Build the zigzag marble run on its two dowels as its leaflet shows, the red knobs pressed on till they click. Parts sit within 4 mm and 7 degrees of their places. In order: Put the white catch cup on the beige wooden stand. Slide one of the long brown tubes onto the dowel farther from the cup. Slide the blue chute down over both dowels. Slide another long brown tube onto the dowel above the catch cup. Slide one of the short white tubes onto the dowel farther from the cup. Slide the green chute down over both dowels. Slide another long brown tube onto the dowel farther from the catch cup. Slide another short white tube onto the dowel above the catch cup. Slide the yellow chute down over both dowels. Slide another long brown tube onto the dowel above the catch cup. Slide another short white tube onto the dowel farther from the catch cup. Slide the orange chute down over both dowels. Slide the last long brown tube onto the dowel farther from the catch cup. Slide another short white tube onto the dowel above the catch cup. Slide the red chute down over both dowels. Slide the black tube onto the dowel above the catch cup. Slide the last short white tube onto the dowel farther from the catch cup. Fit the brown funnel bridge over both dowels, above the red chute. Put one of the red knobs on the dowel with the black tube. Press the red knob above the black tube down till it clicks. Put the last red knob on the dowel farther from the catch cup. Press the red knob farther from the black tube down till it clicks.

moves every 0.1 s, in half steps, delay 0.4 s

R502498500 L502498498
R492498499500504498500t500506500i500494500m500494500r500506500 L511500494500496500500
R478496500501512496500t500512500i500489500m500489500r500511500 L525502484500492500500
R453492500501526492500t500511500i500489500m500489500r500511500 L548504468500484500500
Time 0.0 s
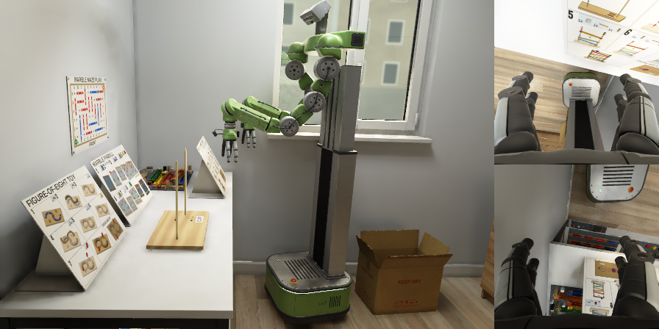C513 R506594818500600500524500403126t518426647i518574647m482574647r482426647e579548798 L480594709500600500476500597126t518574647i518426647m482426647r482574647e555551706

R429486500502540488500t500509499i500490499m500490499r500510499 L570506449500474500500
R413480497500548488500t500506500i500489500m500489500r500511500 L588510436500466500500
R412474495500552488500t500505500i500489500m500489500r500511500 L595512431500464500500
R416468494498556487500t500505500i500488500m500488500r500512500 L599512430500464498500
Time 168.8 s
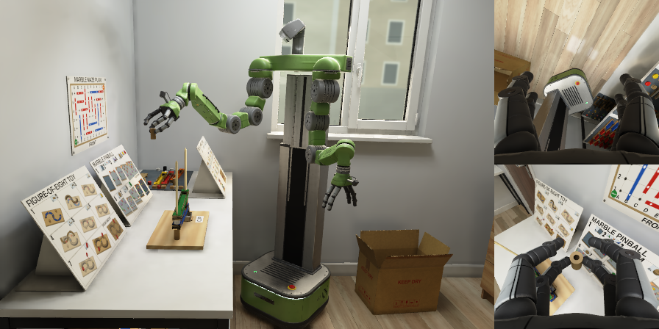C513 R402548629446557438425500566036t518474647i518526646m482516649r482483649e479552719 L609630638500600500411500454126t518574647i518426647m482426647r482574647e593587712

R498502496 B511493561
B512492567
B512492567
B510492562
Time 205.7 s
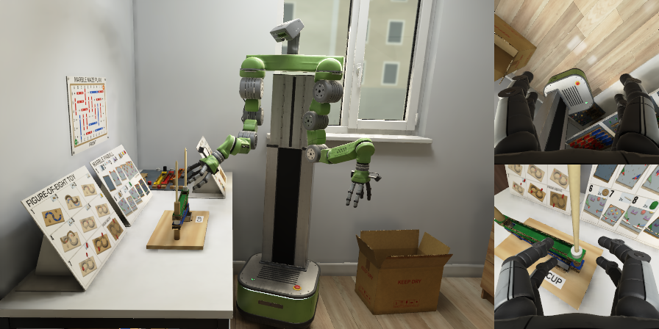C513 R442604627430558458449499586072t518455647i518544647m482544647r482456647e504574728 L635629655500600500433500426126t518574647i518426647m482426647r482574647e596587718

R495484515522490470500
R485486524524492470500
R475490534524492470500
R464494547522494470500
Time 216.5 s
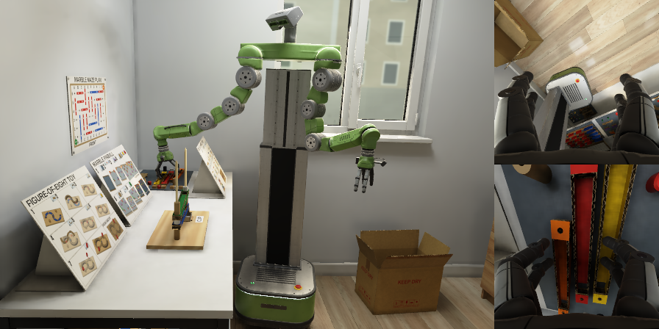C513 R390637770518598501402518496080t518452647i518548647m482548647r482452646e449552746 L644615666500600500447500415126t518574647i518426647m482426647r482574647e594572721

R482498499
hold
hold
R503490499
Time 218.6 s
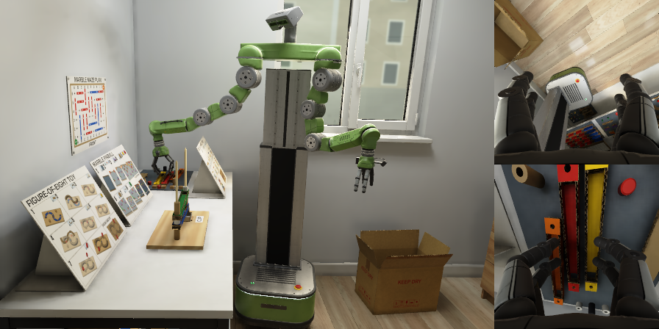C513 R383630770517599501402517496048t518468647i518532647m482533647r482467647e443546747 L644615666500600500447500415126t518574647i518426647m482426647r482574647e594572721

R486486497499500509500t500501500i500500501m500499500r500501500
R486486497498500508500t500506499i500491498m500491498r500509498
R486484497498500508500t500493503i500510503m500509504r500491504
R486484497499500509500
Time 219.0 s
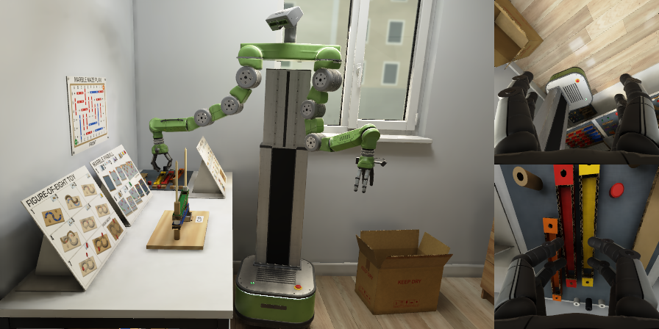C513 R381626769512599500401512496036t518473646i518525646m482526646r482474646e445547746 L644615666500600500447500415126t518574647i518426647m482426647r482574647e594572721

R488486497499500509500m500507502r500493502
R488486497499500509500
R492490498i500501500
R497494498500500504500
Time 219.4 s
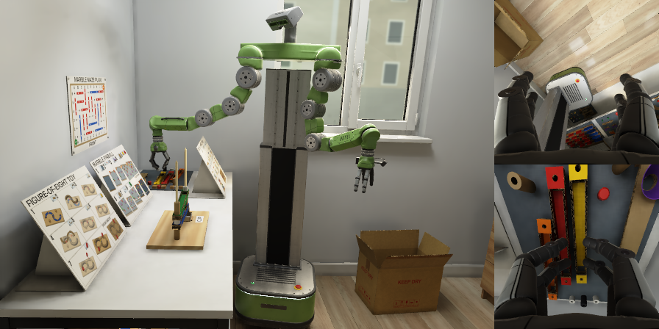C513 R378623768506600500400506496022t518480645i518518645m482518645r482482645e446548746 L644615666500600500447500415126t518574647i518426647m482426647r482574647e594572721

hold
R500498500
hold
hold
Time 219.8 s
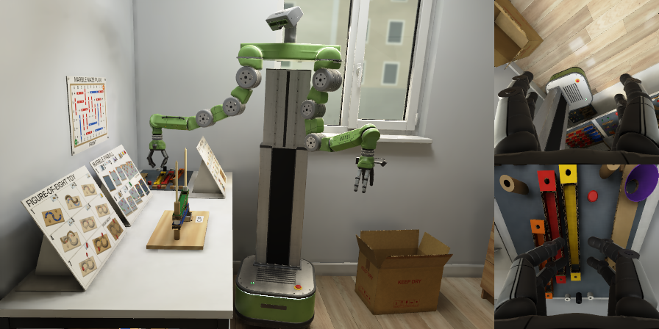C513 R375621768501600499400501496034t518475647i518525647m482525647r482475647e447548746 L644615666500600500447500415126t518574647i518426647m482426647r482574647e594572721

hold
R505512499
R509528501500498500500
R511544502500496500500
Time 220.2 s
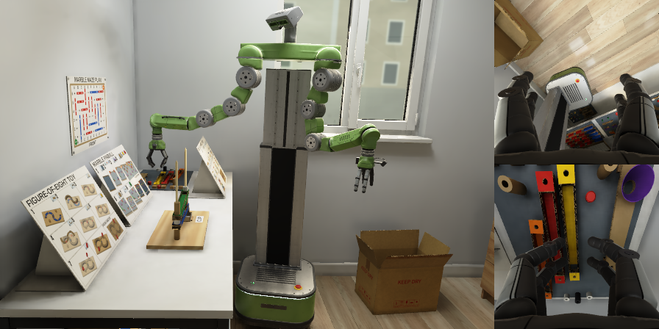C513 R374621768500600499400500496034t518475647i518525647m482525647r482475647e447548745 L644615666500600500447500415126t518574647i518426647m482426647r482574647e594572721

R509552501
R507554500500498500500
R504546500
R503532499
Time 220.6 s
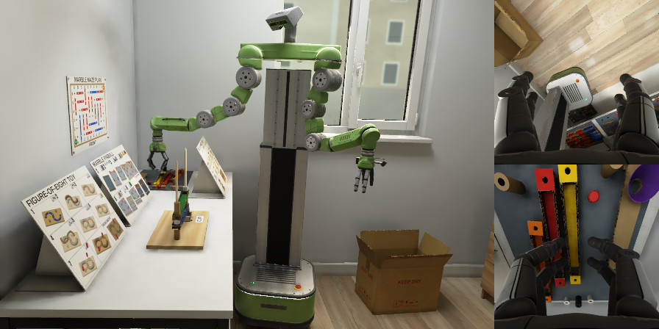C513 R375625768500600499400500495034t518475647i518525647m482525647r482475647e448549745 L644615666500600500447500415126t518574647i518426647m482426647r482574647e594572721

R503520499
R500508500
R498502499
R494500499
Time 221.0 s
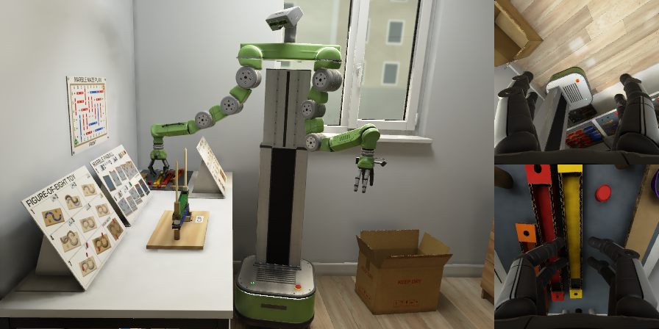C513 R376636768501600499400501494034t518475647i518525647m482525647r482475647e446550746 L644615666500600500447500415126t518574647i518426647m482426647r482574647e594572721

R489500498t500500499
R489500498
R489500498
R494504499
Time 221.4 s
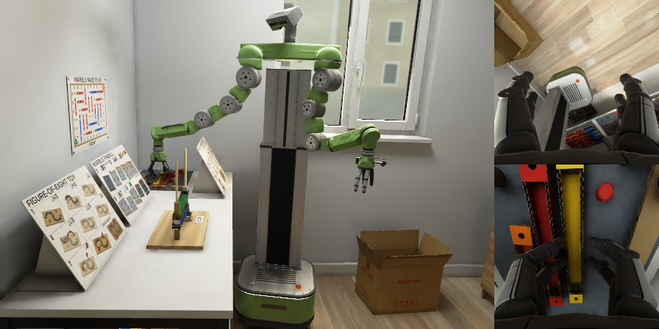C513 R375638767500600499400500494034t518475647i518525647m482525647r482475647e445550746 L644615666500600500447500415126t518574647i518426647m482426647r482574647e594572721

R498506499
R502508501
R503506502
hold
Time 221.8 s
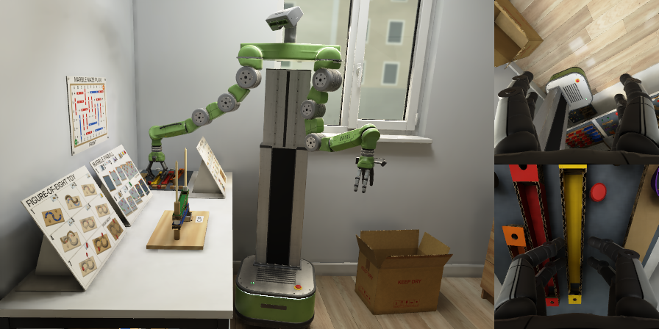C513 R373638767500600499400500494034t518475646i518525647m482525647r482475647e442547747 L644615666500600500447500415126t518574647i518426647m482426647r482574647e594572721

hold
hold
Rt500504500i500495500m500495500r500505500
R501500498
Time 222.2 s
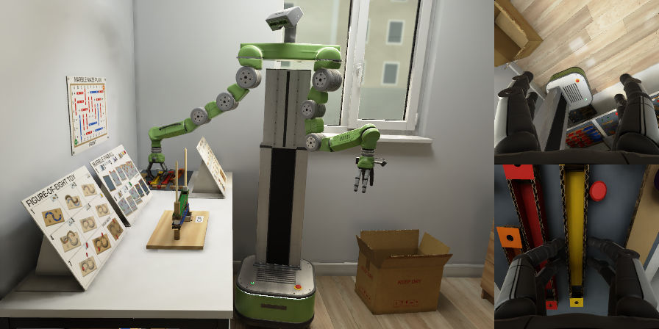C513 R373640767500600499400500494034t518475646i518525647m482525647r482475647e440546747 L644615666500600500447500415126t518574647i518426647m482426647r482574647e594572721

Rt500504500r500505500
Rt500504499i500492498m500492498r500508498
Rt500516494i500476490m500476490r500525490
R502500501t500525488i500463480m500463480r500538480
Rt500523489i500466482m500466482r500535481
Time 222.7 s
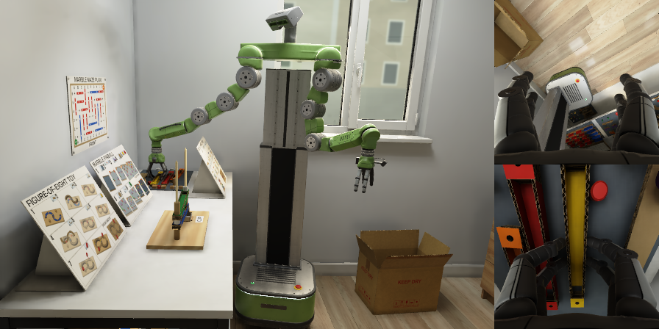C513 R373640767500600499400500494029t518477646i518522647m482522647r482478647e440546747 L644615666500600500447500415126t518574647i518426647m482426647r482574647e594572721

Rt500521491i500470485m500469485r500532484
R503498499t500519492i500471486m500470485r500530485
hold
Rm500471486r500530486
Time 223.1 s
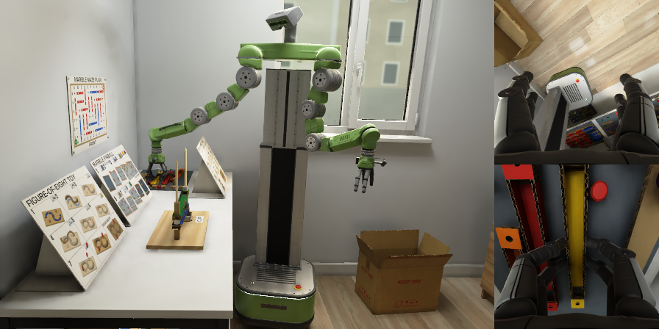C513 R373640767500600499400500494023t518480645i518519646m482519646r482480646e440545747 L644615666500600500447500415126t518574647i518426647m482426647r482574647e594572721

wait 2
R500488500
R502474501
R503456499e522518494
R505440496e524520491
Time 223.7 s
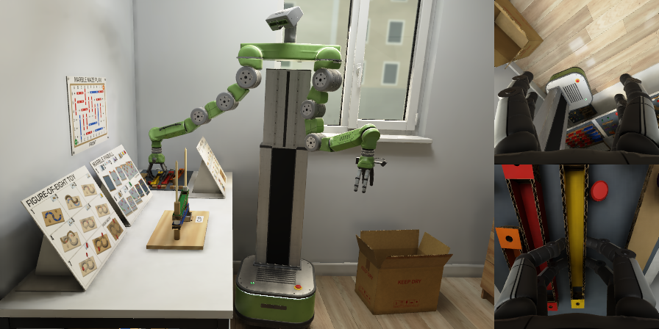C513 R373640767500600499400500494023t518480645i518519646m482519646r482480646e440546747 L644615666500600500447500415126t518574647i518426647m482426647r482574647e594572721

R509432480
R517432459
R526438430498500499500
R531440405
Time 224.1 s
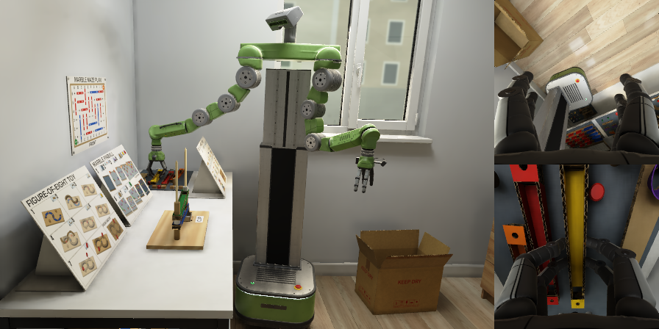C513 R373636767500600499400500494023t518480645i518519646m482519646r482480646e443548747 L643615666500600500447500415126t518574647i518426647m482426647r482574647e594572721

R538444393
R541444388
R540444387
R540442387497500498500
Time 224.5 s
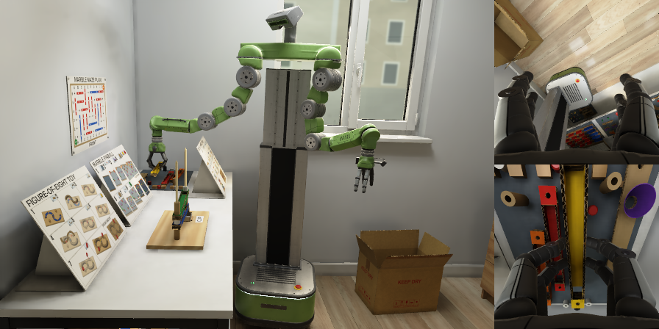C513 R376622759499600499400499494023t518480645i518519646m482519646r482480646e451552741 L644615666500600500447500415126t518574647i518426647m482426647r482574647e594572721

R540444387
R541444388
R540444387498500496500
R540444387
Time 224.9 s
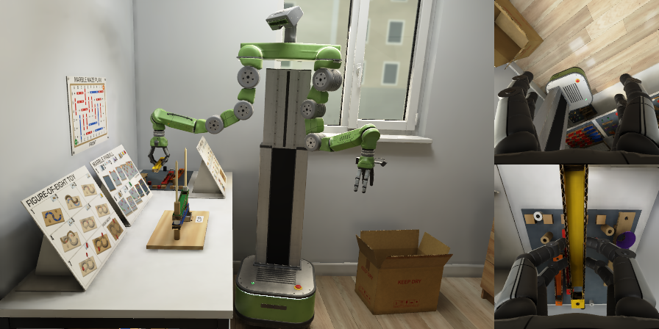C513 R384610736499600499400499494023t518480645i518519646m482519646r482480646e461555731 L644615666500600500447500415126t518574647i518426647m482426647r482574647e594572721

R540444387
R540444387497500498500
R540446387
R542446386
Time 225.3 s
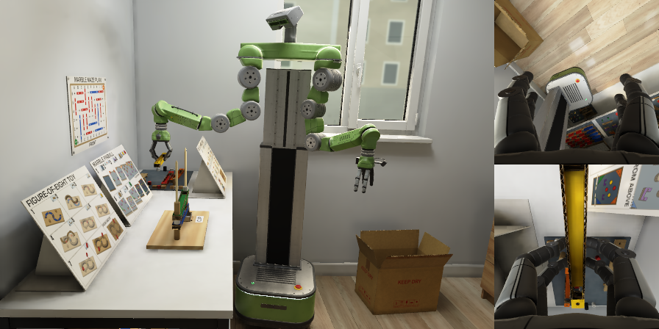C513 R392598713499600498400499494023t518480645i518519646m482519646r482480646e467551724 L644615666500600500447500415126t518574647i518426647m482426647r482574647e594572721

R542446386e501466459
R542448386497500498500
R541450385
R542450386
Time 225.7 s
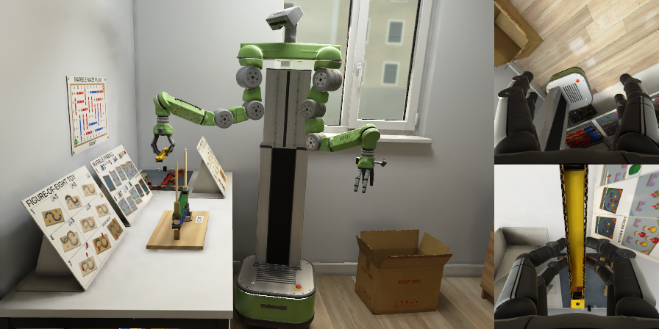C513 R400587689499600497400499494023t518480645i518519646m482519646r482480646e470544716 L644615666500600500447500415126t518574647i518426647m482426647r482574647e594572721

R542452386
R544454387
R544458387496502500500e495466440
R545462385e496470435
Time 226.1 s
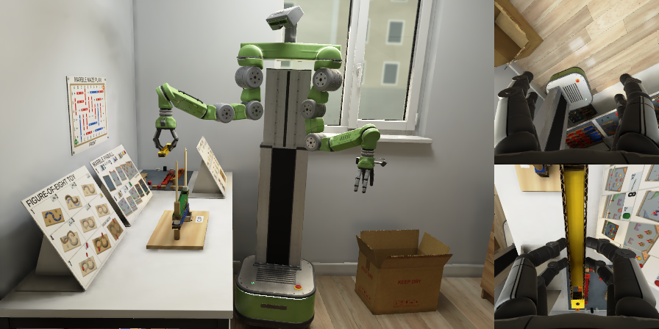C513 R408576665500600497400500494023t518480645i518519646m482519646r482480646e470536707 L644615666500600500447500415126t518574647i518426647m482426647r482574647e594572721

R547464386e498468432
R548468384
R549474383497502501500
R551478384
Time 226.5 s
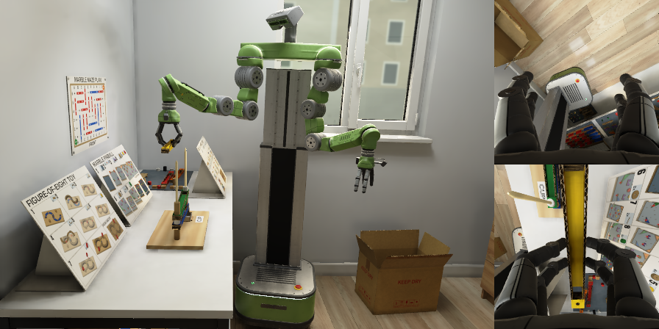C513 R417567640500600496400500494023t518480645i518519646m482519646r482480646e469527695 L644615666500600500447500415126t518574647i518426647m482426647r482574647e594572721

R550484388496502500500
R547488398
R535494423495502501500
R522496453e506494466
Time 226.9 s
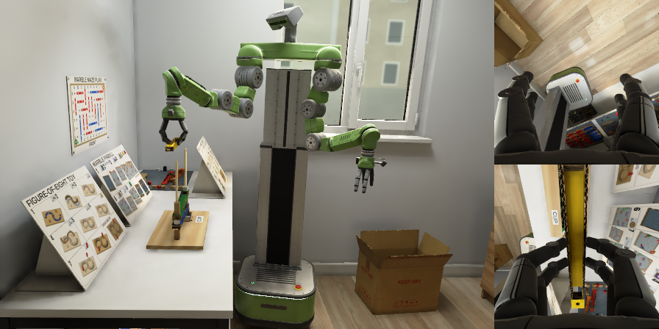C513 R427560615501600496400500495023t518480645i518519646m482519646r482480646e469519679 L644615666500600500447500415126t518574647i518426647m482426647r482574647e594572721

R509500480497502501500
R504498493
hold
hold
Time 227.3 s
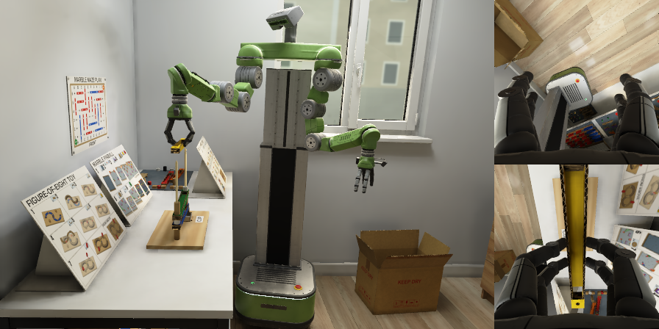C513 R437558594501600495400501496023t518480645i518519646m482519646r482480646e470510665 L644615666500600500447500415126t518574647i518426647m482426647r482574647e594572722

hold
hold
hold
R500500504
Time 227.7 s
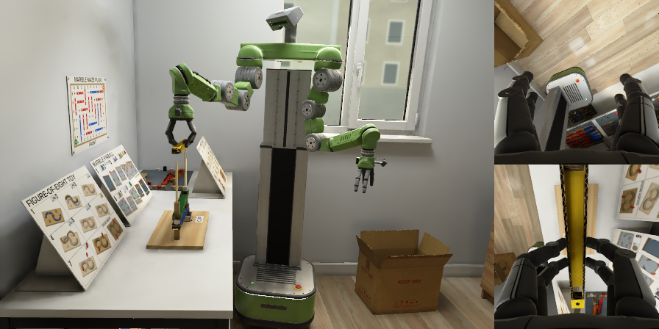C513 R438558590501600494400500497023t518480645i518519646m482519646r482480646e471510663 L644615666500600500447500415126t518574647i518426647m482426647r482574647e594572721

hold
hold
hold
R502500504
R501502505497500501500
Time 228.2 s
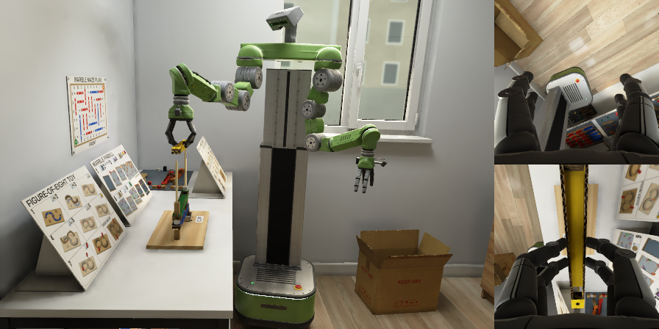C513 R438558590501600494400500497023t518480645i518519646m482519646r482480646e471510663 L644615666500600500447500415126t518574647i518426647m482426647r482574647e594572721

R501506505
R500508504497498501500
R500508504
R501510503
R501510503
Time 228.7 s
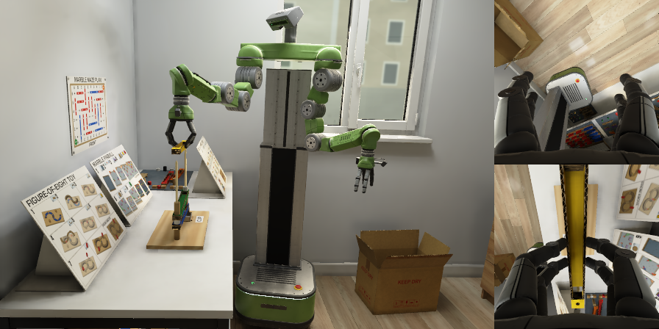C513 R438559591500600493400500497023t518480645i518519646m482519646r482480646e471511663 L644615666500600500447500415126t518574647i518426647m482426647r482574647e594572721

R501510503
R501510503
R502510504
R502508504
